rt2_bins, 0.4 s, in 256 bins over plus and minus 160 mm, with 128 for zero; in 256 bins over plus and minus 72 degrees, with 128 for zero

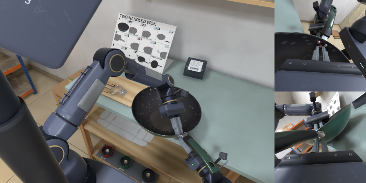R 424 -128 55, 48 87 10, 77 -35 -54, 7. L 446 -103 67, -57 -62 -54, -82 46 35, 9. Base. Camera -70 -199 746, 64 38 -67, 51 -86 0

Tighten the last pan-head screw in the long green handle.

0 130 131 130 128 128 128 245 126 125 127 128 128 128 245 128 128 128
